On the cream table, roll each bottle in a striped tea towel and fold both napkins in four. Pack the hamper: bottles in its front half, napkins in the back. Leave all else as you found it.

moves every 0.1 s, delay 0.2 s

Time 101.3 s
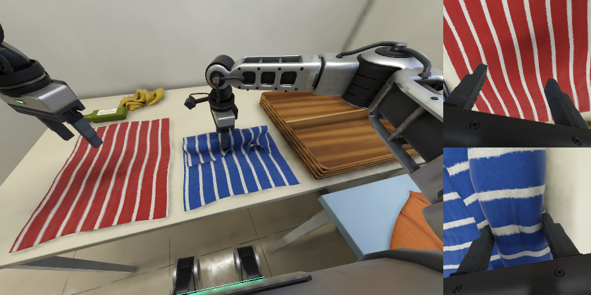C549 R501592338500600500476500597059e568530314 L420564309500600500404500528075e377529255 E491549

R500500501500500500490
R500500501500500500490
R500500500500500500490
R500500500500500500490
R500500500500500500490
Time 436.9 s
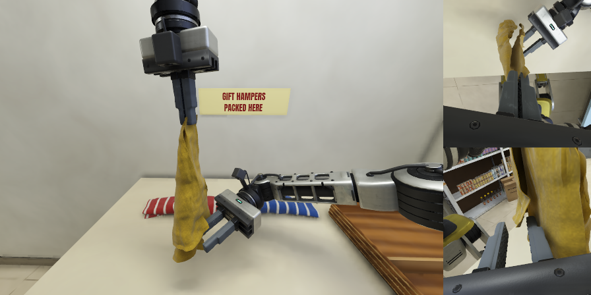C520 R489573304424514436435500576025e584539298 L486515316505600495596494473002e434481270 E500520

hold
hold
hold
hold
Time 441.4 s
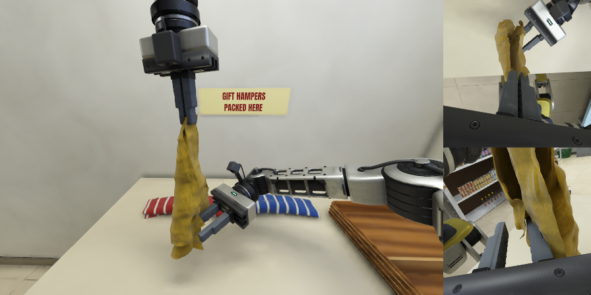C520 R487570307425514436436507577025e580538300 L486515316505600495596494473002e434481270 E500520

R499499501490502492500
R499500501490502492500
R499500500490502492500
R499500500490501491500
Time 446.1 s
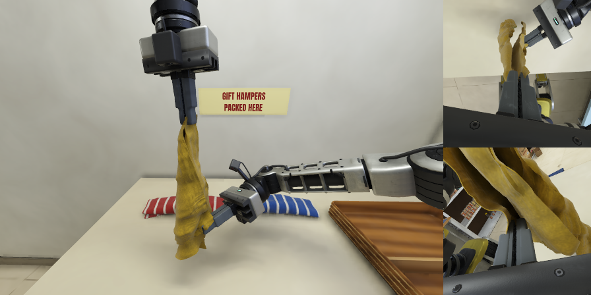C520 R491569308418520447456537582002e588529295 L486515316505600495596494473002e434481270 E500520

R508496498510503505500
R507496498510502505500
R507496499510502505500
R508496499510503505500
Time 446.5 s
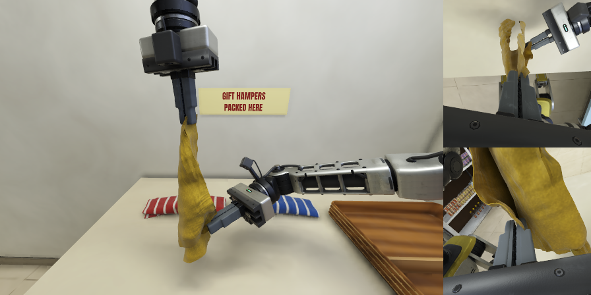C520 R494567307414521453457521588002e595529291 L486515316505600495596494473002e434481270 E500520

R507496498509502504500
R506496498507502504500
R504498499505501503500
R503499499503501502500
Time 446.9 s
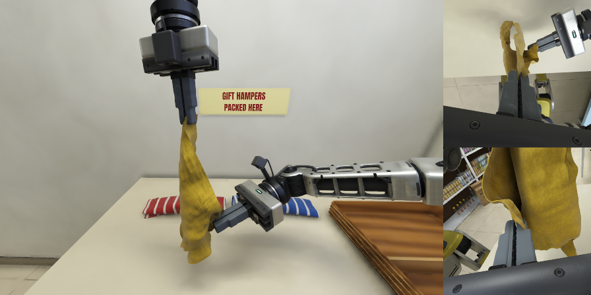C520 R497565307411521459459505591002e601530287 L486515316505600495596494473002e434481270 E500520

hold
hold
hold
hold
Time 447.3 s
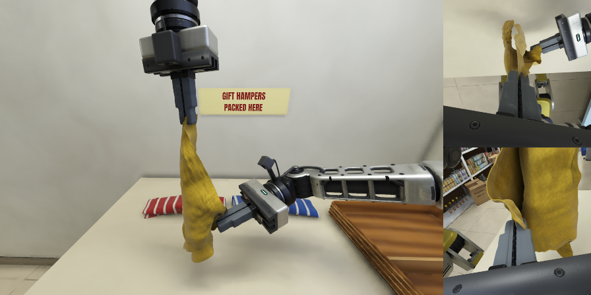C520 R498565306410521461461500592002e602530286 L486515316505600495596494473002e434481270 E500520

hold
R500499500501501499500 L499500500500498500500
R500498501501501498500 L498500500500496500500
R501496501501502497500 L495500500500494499500
R501495501501504496500 L493500501500492499500
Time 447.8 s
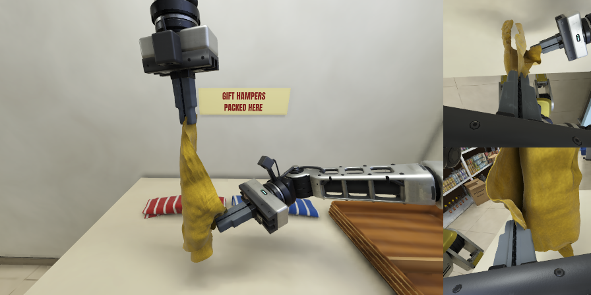C520 R498564306410522462461500592002e603529286 L486515316505600495596494475002e434481270 E500520

R500494501501506494500 L492500500500489499500
R501493502501506493500e501480493 L491501500501487499500
R501492502501506493500 L490501500501487499500
R501492502502506493500 L490500500500487498500
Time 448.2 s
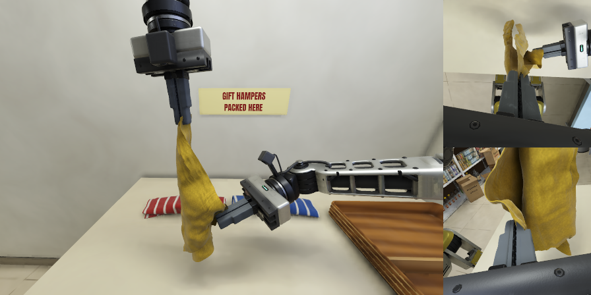C520 R499562307410529469468501595002e604523283 L483515316507600496599492489002e430480268 E500520

R501493502502506493500 L491500501500487498500
R501493502501506493500 L491501500501487499500e488502497
R501493502501506494500 L490501500501486499500
R501492502501506494500 L490501500500486499500
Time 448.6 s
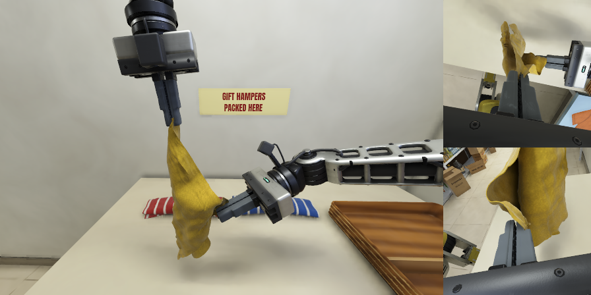C520 R499559308411539478477502597002e604515279 L479515316510599499599490508002e425480266 E500520

R502492502501506493500 L491500501500487499500e490502496
R502492502502506493500 L491500500501487499500e487505499
R501492502502505493500 L490500500501487498500
R501492502501505493500 L490501500500487498500
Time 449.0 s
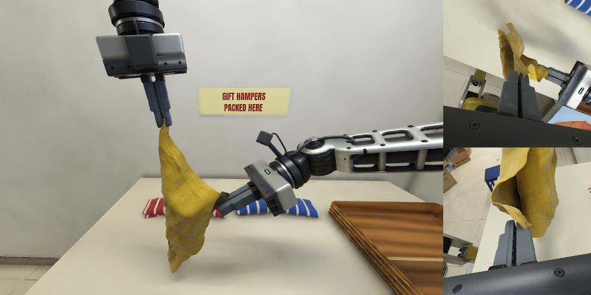C520 R500555309413548487486502599002e603507275 L474516316512599502595488529002e420482265 E500520

R501492502501506492500e495484491 L490501501500487499500e488505499
R501492502502506492500e494484491 L490501501500487499500
R500491502502505493500e490481490 L489502501500487498500
R500491502501504493500e489482491 L489502500499487498500e489505496
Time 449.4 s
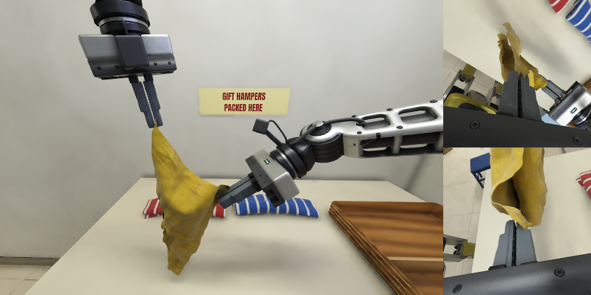C520 R500552310419558495495501600002e601499271 L470516317514599505587486547002e415483263 E500520

R500490503501504492500e490485492 L489502500499487498500e487508500
R500490503502504491500e491487494 L490503500499487498500
R499490502502503491500e490488495 L489504500499487498500
R498490502502503492500e489489496 L489504500499487498500e488506497
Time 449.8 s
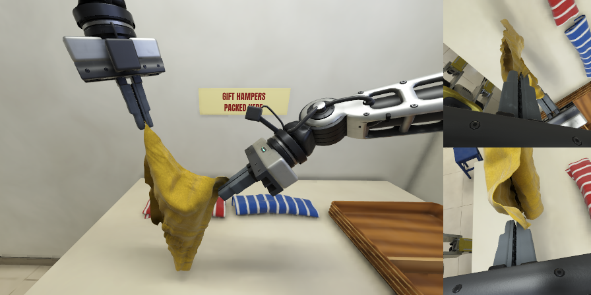C520 R500547311426567501501499600002e596492267 L465517317516599507575484564002e410485262 E500520

R498489503502502492500e489491497 L489504501499487497500e486510500
R498489503501501491500e488492499 L488504501498487497500e487509498
R497489502501501491500e487492500 L488505500498487497500
R497489502502501491500e488493501 L489505500498487497500e488508497
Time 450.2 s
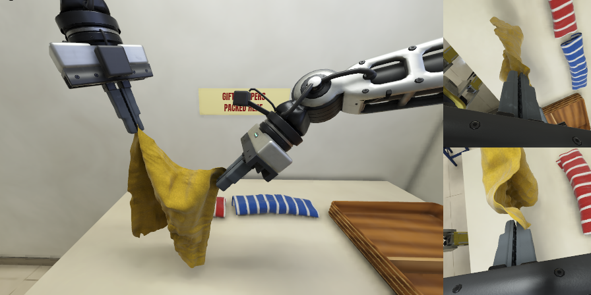C520 R500543312436576506505496600002e591488266 L460519317518598509560482578002e404489261 E500520

R498489502502501491500e488494501 L489505500498487497500e487511500
R498489503501501491500e486492500 L488506501498487497500
R497488503501501491500e485493501 L488505500498488497500
R497488503502501491500e485495502 L488504500498488497500
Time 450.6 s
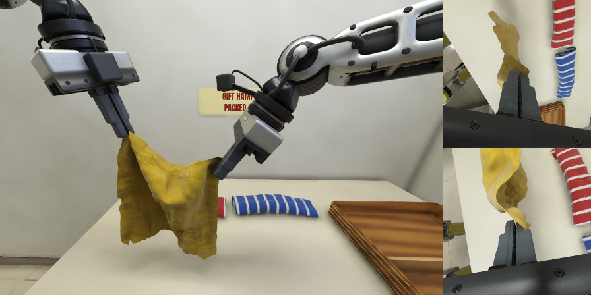C520 R499538313447584509506493600002e585484266 L455521317521597509543482589002e399492260 E500520

R498489503502502491500e484494500 L489505501498487497500e489509497
R498489503502502492500e482491498 L489506501498487497500e488512499
R497488502502501491500 L488505500498487497500e489510497
R497488502501501491500 L488504500498487497500
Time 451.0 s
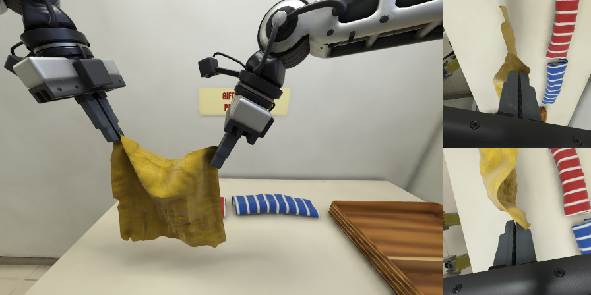C520 R498533314459591512507490599002e578481266 L450523317523597511524484596002e394496258 E500520

R498490502501501492500 L490504500498489497500
R499492502501501494500e488498502 L492504501499491498500
R499494501501500496500e493501504 L494503501499493499500
R499496501501500497500e496501504 L496502500499495499500
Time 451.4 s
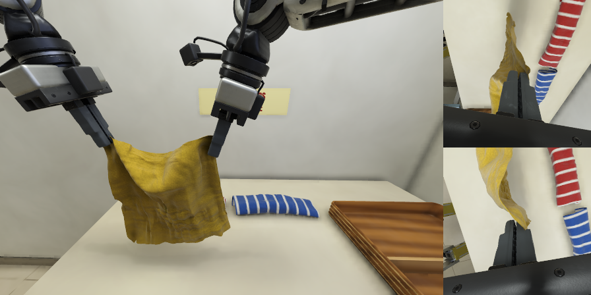C520 R497528315471595514507487599002e571479266 L445525317526596512506486599002e391499256 E500520

Le497504501
hold
L500500500
hold
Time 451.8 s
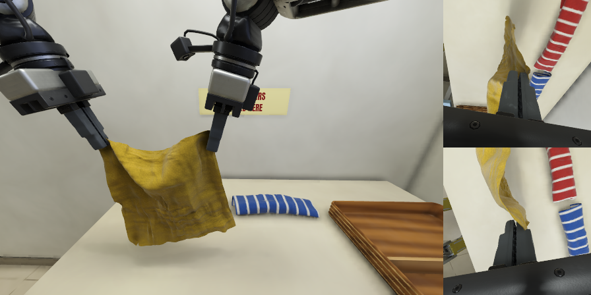C520 R496526315475596515506486599002e570479267 L444526317526596513499487599002e390500256 E500520

hold
hold
R501500500 L499500500
R502500500
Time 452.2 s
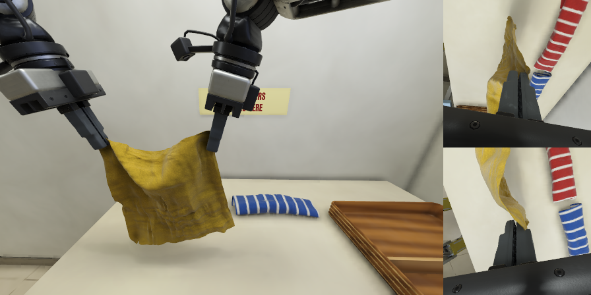C520 R496526315475596515506486599002e570479267 L444526317526596513500487599002e390500256 E500520

R503500500 L498500500
R503500500 L497500500
R504500500 L495500500
R504500500 L495500500
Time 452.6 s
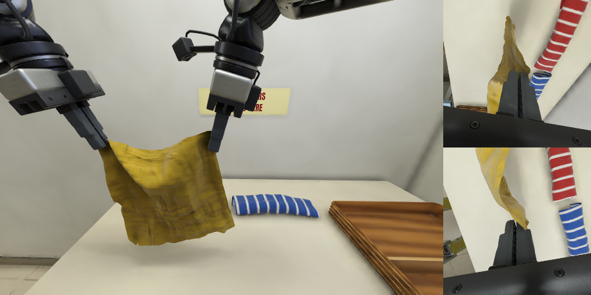C520 R497526315475596515506486599002e571479267 L443526317526596513500487599002e389500256 E500520

R504499500 L496500501
R504499500 L497500501
R503500500 L497500500
hold
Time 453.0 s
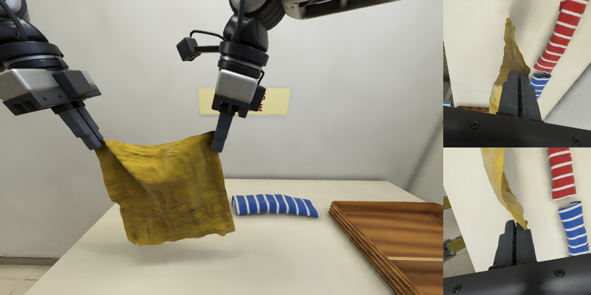C520 R499526315475596515506486599002e572480266 L441526318526596513500487599002e389501256 E500520

R501500500
hold
R500500500
hold
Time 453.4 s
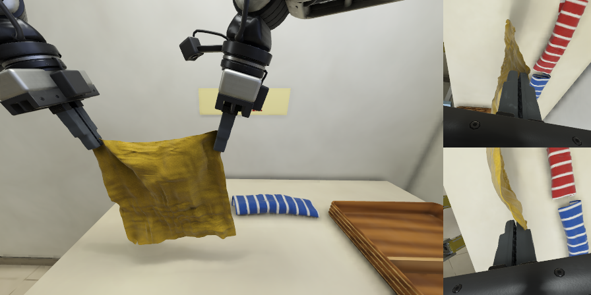C520 R500526315475596515506486599002e573480266 L440526318526596513500487599002e388501255 E500520

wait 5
E501502
E505519
E513548
E522579
E527598
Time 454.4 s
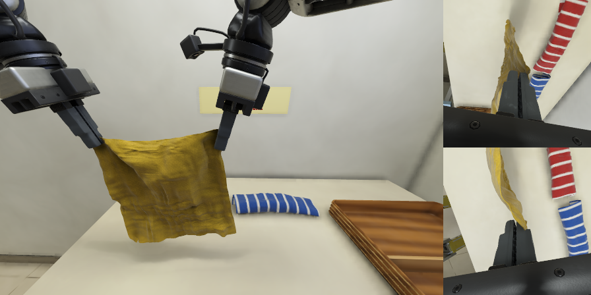C523 R501525315475596515507486599002e573479265 L442525318526596513501487599002e389500257 E501522

E527598
E521577
hold
hold
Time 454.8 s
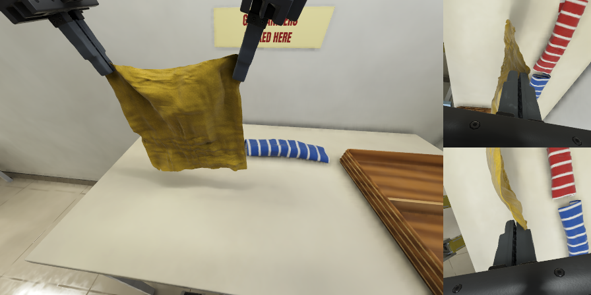C546 R510516317477596518518486597002e577470259 L452516326527596510512487598002e393491271 E507545

hold
hold
hold
hold
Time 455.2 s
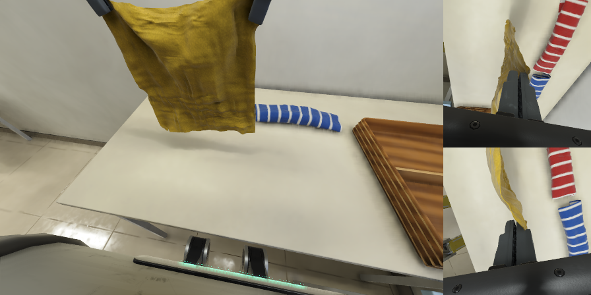C552 R513514318477596519521486597002e578468258 L455514329528596509515487598002e394489275 E509551

hold
R500502498 L499501498
R499504495 L499503495
R498506492 L498505490
R498508489 L497507487
R498511485 L497509484
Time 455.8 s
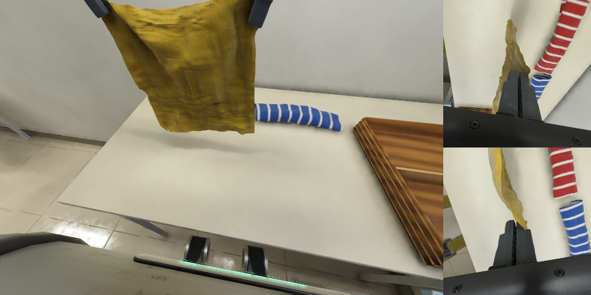C552 R513516316477596519521486597002e579467257 L454515327528596509515487598002e392490274 E509551

R497513483 L497510482e487515495
R496514482e508503499 L496510481
R496514483e509504500 L495511481
R497514483499500500500 L496511480
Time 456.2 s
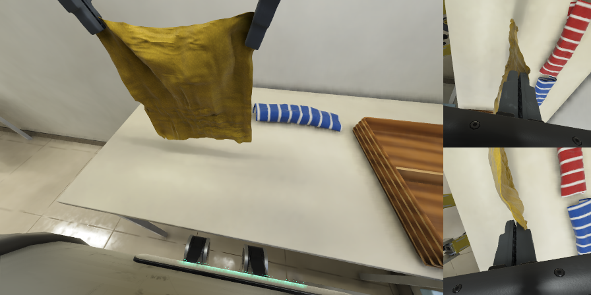C552 R511521309477596519521486597002e582467255 L453520319528596509515486598002e387496271 E509551

R497513482 L496511480
R497513482e505501497 L496510481e490517495
R497513483e507504501 L496510481
R497514483e505502501 L496512481
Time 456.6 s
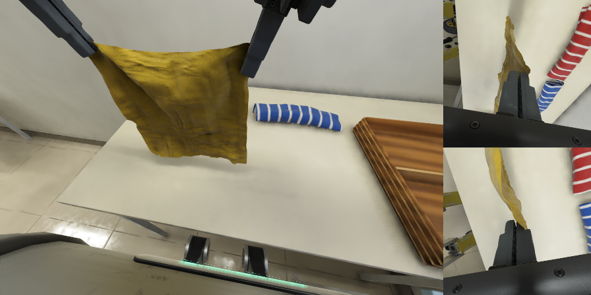C552 R510527301477596518521486597002e584468254 L451524310528596509515486598002e382503268 E509551

R497514482 L496512481
R497514483 L497513482
R497515484 L497515485
R497517486 L498518489
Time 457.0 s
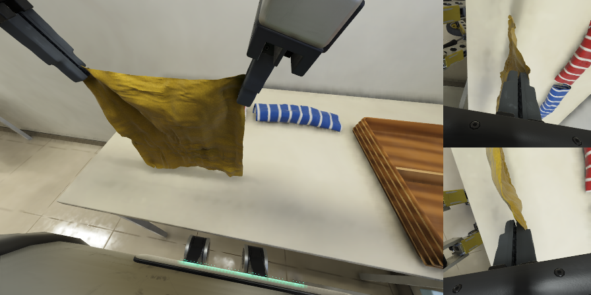C552 R508534293477596518521486597002e585468253 L449530302528596509515486598002e378509264 E509551

R497518488e499501502 L499519494499500500500
R499519492e501505509 L500518504498500500500
R500520497499500500500e501506512 L502516512498501500500
R501518506498500501500e499506512 L503514517498501501500
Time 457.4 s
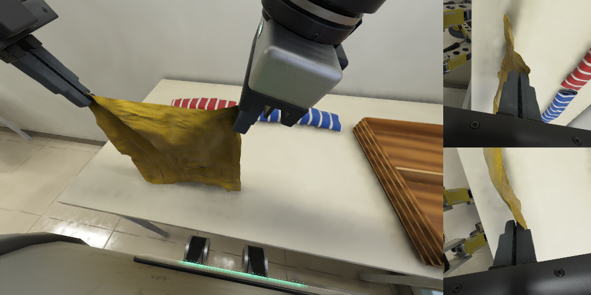C552 R507542288478596518521487597002e585468255 L449538300528596508515488598002e377515263 E509551

R503515513498499500500e499508514 L504513518498500501500e505497512
R503513517498499500500e500509515 L504512518498500500500
R503512518497500501500e500510515 L503512519498501500500
R503512518498500501500 L503512518498501500500
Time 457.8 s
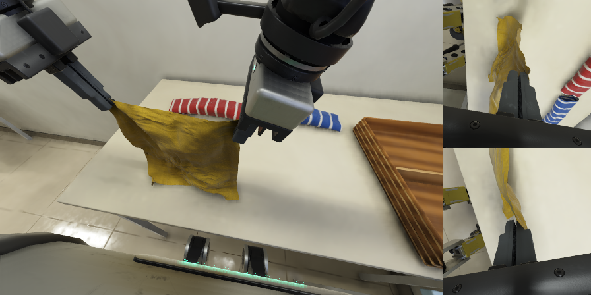C552 R508549293477596515520490597002e585472261 L450544307527596504516491598002e378513267 E509551

R504512519498499500500 L504512518
R504512519 L503512518499500501500
R504512518499500500500 L503512518
R503512518 L503512518499500500500
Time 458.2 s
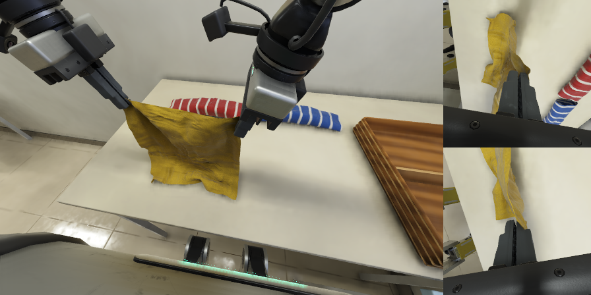C552 R510554301476596511520493598002e585476267 L452549316527596501517494598002e381511272 E509551

R503512518499500500500 L503512518
R503513518 L503512518499500500500
R504513518499499501500 L504512518
R503512517 L504512518
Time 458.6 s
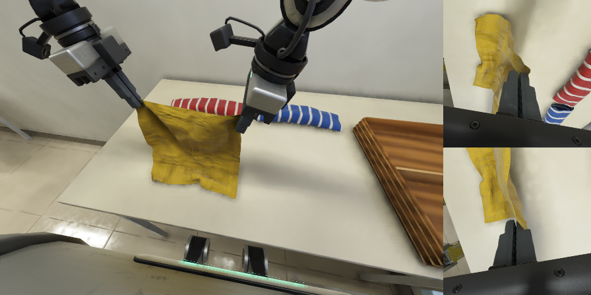C552 R511560309476597510519495598002e584481273 L453555324526596499517496598002e384510277 E509551

R503512518499500500500 L503513518499500500500
R503512518 L503513518e510496512
R504513518499500500500 L503512518499500500500
R504513518e496510510 L503511518
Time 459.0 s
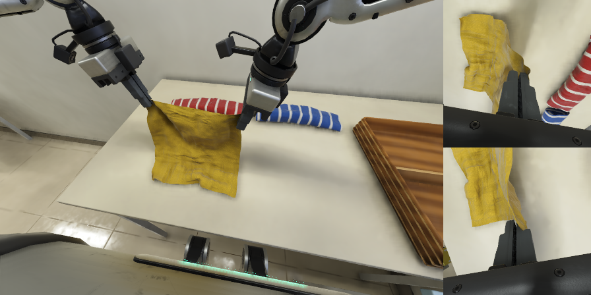C552 R513565317476597508519497598002e584486278 L455560332526596498517497598002e388509283 E509551

R503513518499500500500e496510510 L503512518499501500500
R502512518e496512510 L503513518
R503512518499500501500e497512509 L504513517499500501500
R503511516e498511508 L503510516
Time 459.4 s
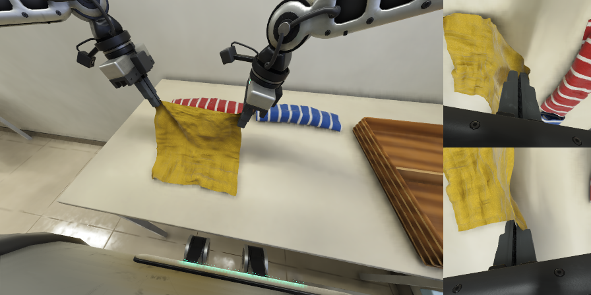C552 R514571325475597506518498598002e582492282 L456566340526596496518499598002e393509289 E509551

R503509513 L502508513
R502506509500500500500 L502507509
R501504506 L501504506
R500502503 L501502503
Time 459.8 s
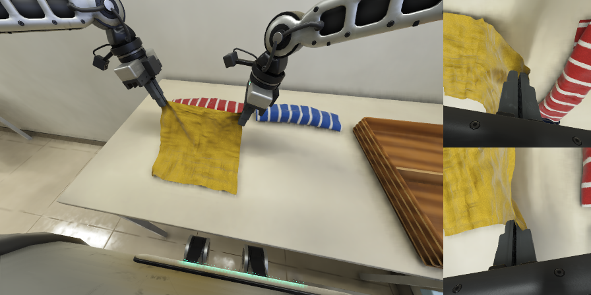C552 R515575331474597505518499598002e582496285 L457570345525597496518500598002e397510293 E509551

hold
L500500500
hold
L500500500499500500500
R500500500499500500500
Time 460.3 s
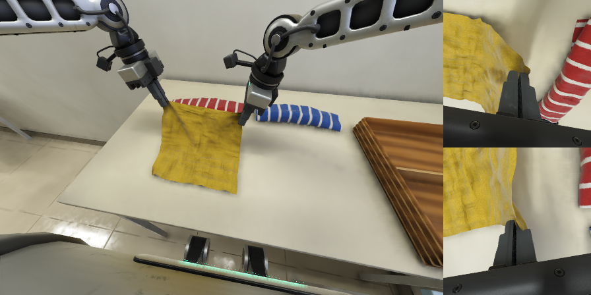C552 R515576331475597505518499598002e581497286 L457570346525597496518499598002e397510294 E509551

R500500499 L500500499
R500500498501500500500 L499499497501500499500
R499499495502500500500 L498499494
R499499493502501500500 L498499492502499499500
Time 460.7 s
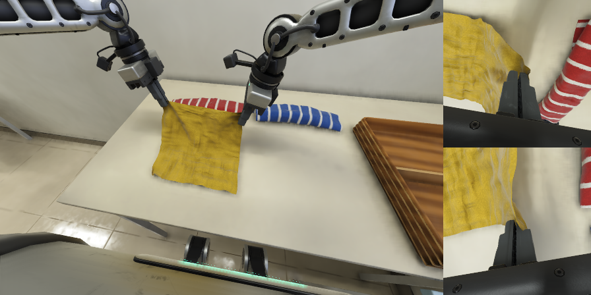C552 R515576331474597505518499598002e581497286 L457570346526597496518500598002e397510293 E509551

R499499491503501501500 L498499489503499498500
R498499489504501501500 L497499486503499498500
R498498488505501501500 L497498485503499498500
R498499487505501501500 L496499485503499498500
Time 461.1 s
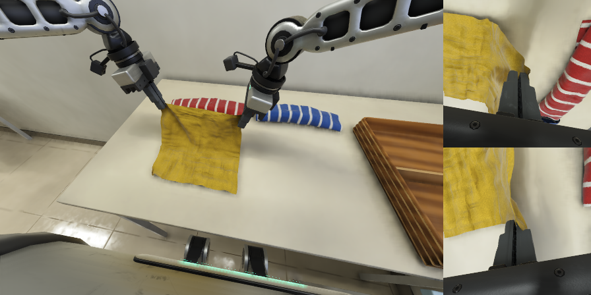C552 R515575327474596510519495598002e583493283 L456570341528596500517495598002e392511288 E509551

R498500487504502501500 L496499484504499497500
R498501488504502501500 L497500484504499497500
R498502488505501501500 L497501485503498497500
R498503488505501502500 L497503485503498498500
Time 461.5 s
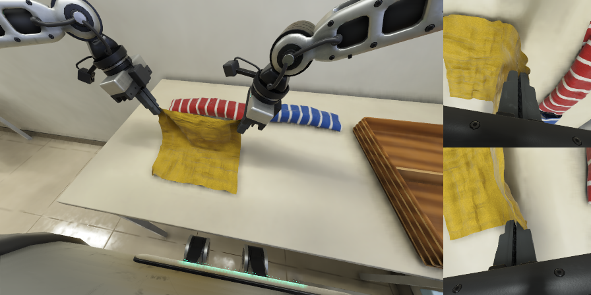C552 R514575322473595518522488597002e583488280 L455570334532595506515489598002e385514281 E509551

R498505488504501502500 L497505486503499497500
R498506489503501501500 L497508487503499497500
R498507490504502502500e492491496 L496509487502499497500
R499507489504502502500e492492496 L497509487502499497500
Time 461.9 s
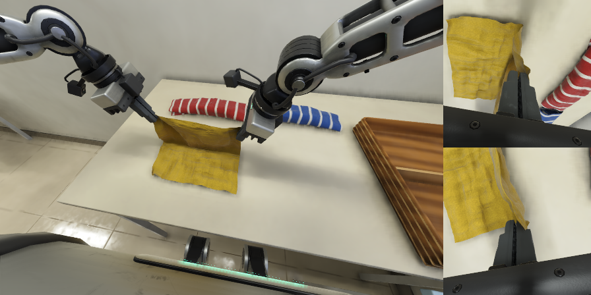C552 R513577316471593524524483596002e580483277 L453572328536593511512483598002e380519274 E509551

R499507489504501502500e492493497 L497509486503499497500
R498507490504501502500e491494498 L497509487503498497500
R498508489503501502500e495498500 L497509487503498496500
R499508489503502502500 L498509487503499497500
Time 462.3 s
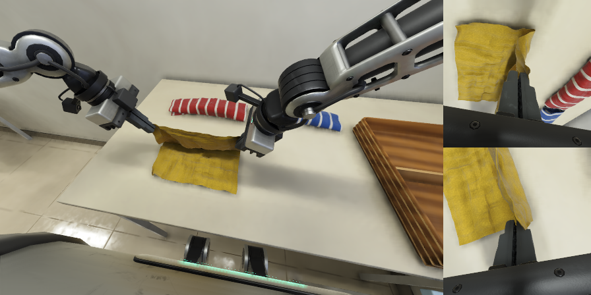C552 R512580312468590530526477594002e577480275 L452576322540590516509479597002e376525266 E509551

R499508489503502502500 L498510488502499497500
R498509490503501502500 L498511489502499497500
R498509491503501502500e510518510 L497511489502498497500
R498509491503502502500e509518510 L497511489503498497500
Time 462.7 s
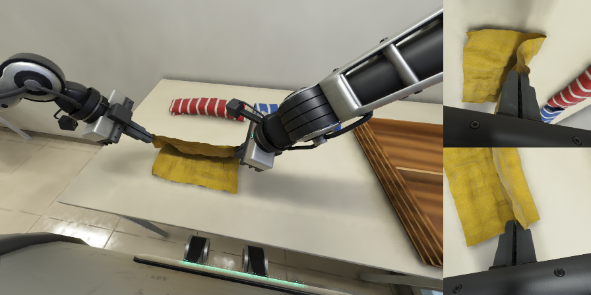C552 R511584307466587535529474592002e580485278 L451580316544587520506475596002e373530257 E509551

R499509492504502502500e509520511 L497512490503499497500
R499509492504501502500e508520510 L498513490502499497500
R499510491503501502500e507522510 L498513490502498497500
R499510491503502501500e508525511 L497513490502498497500
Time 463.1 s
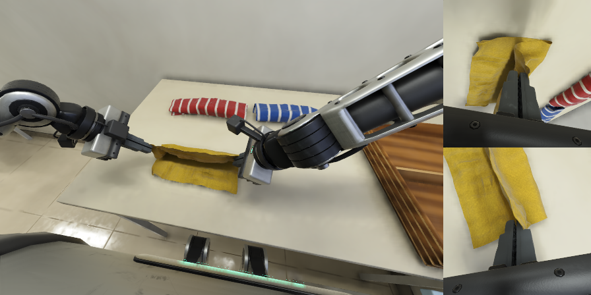C552 R511588303464584540531470590002e583493283 L450585312548584525503471596002e372535248 E509551

R498509491503502501500e507527510 L497512491502499498500e500502482
R498510491503501502500e507527509 L497512491502499498500e500499483
R499509492503501502500e506526507 L498512491502498498500e500501483
R499507493503501502500e505524506 L498510492502499498500e500500486
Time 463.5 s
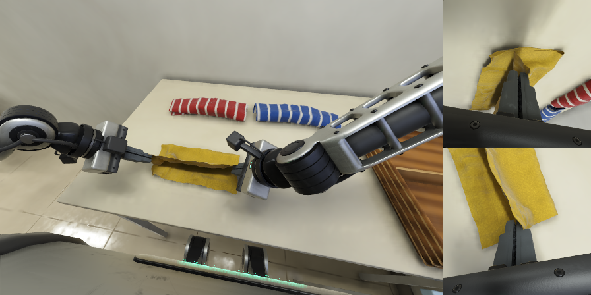C552 R510592299463582545534467588002e586505287 L449591308550582528500468595002e372537240 E509551

R499506494502501501500e505520504 L498508494502499498500e502499487
R500504496e504517503 L498506496e499497493
R500503497e504512501 L499504497
Re502506500
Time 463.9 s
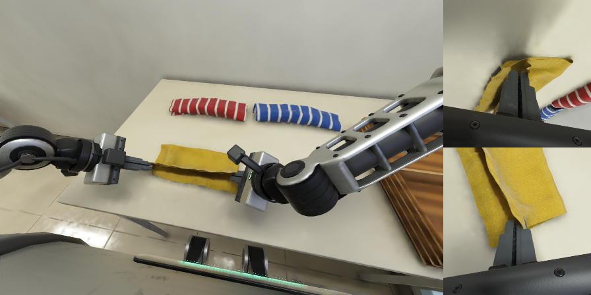C552 R509595297463580548536465586002e588514289 L448595305552579531497465594002e372537235 E509551

hold
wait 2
R501501500 L499501500
R501502499e504509499
R500503499e506513500 L499503499
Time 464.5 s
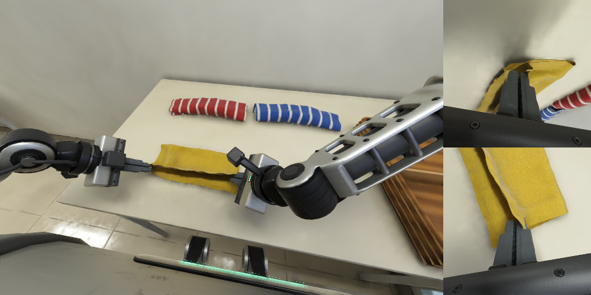C552 R509595296463580548536465586002e589515289 L448595304552579531497465594002e372537235 E509551

R500503498501500501500e504512500 L499503498
R500503498e502510500 L499504498
R500504498 L500504498500500499500
R500502499 L500503499
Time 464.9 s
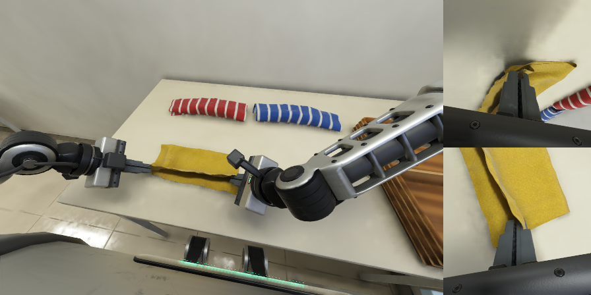C552 R509597296462579548536465586002e591520289 L448596304552579531497465594002e372537235 E509551

R501502499 L499502499
hold
hold
hold
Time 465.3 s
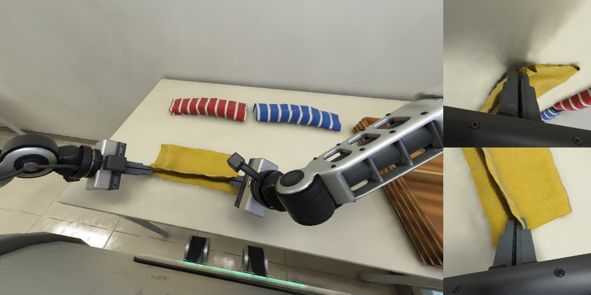C552 R509598295462579548536465586002e591522290 L448597303553579531497465594002e372537234 E509551

R500500500500500500510 L500500500500500500510
R500500500500500500508 L500500500500500500508
hold
hold
R500499500500500500506 L500500500500500500506
